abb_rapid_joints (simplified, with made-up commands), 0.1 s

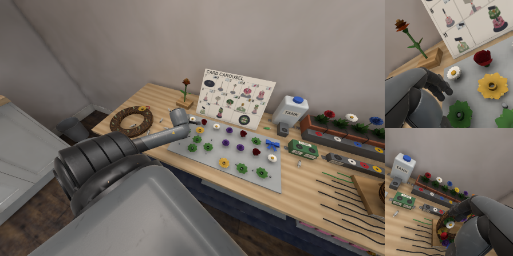R joints 29 79 2 127 74 -93 43, 520 -312 420, 0 0 -100, 100 0 0, 96, tips 17 -13 122, 29 106 123, 6 107 125, -18 107 121. L joints -21 48 -7 120 7 -72 69, 435 440 53, 0 0 -100, -73 -68 0, 62, tips 17 -8 124, 27 -86 125, 6 -86 124, -13 -40 66. Torso joints 719. Base. Head 45 50. Camera 105 55 649, 46 46 -77, 71 -71 0
T_ROB_R: MoveAbsJ [29.5,78.8,1.6,126.5,74.2,-92.9,43.3], v10, fine, tool0;
T_ROB_R: g_MoveTo 96.0;
T_ROB_R: Set_thumb [16.8,-12.7,121.9];
T_ROB_R: Set_index [29.1,106.0,123.5];
T_ROB_R: Set_middle [5.6,107.0,124.6];
T_ROB_R: Set_ring [-18.0,106.8,121.1];
T_ROB_L: MoveAbsJ [-20.6,47.7,-6.8,120.2,7.2,-71.8,69.4], v10, fine, tool0;
T_ROB_L: g_MoveTo 62.1;
T_ROB_L: Set_thumb [17.2,-7.6,124.0];
T_ROB_L: Set_index [27.2,-86.3,124.8];
T_ROB_L: Set_middle [5.6,-86.2,124.3];
T_ROB_L: Set_ring [-13.1,-39.9,66.2];
Set_torso [718.5];
Set_base [0.0,0.0,0.0];
Set_head [45.0,49.9];

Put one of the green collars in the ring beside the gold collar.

T_ROB_L: MoveAbsJ [-20.6,47.5,-7.0,119.7,7.0,-71.4,69.5], v20, fine, tool0;
T_ROB_L: g_MoveTo 62.6;
T_ROB_L: Set_thumb [17.2,-7.3,124.0];
T_ROB_L: Set_index [27.0,-86.5,124.8];
T_ROB_L: Set_middle [5.6,-86.4,124.3];
T_ROB_L: Set_ring [-13.3,-39.9,66.3];
Set_head [44.9,49.9];
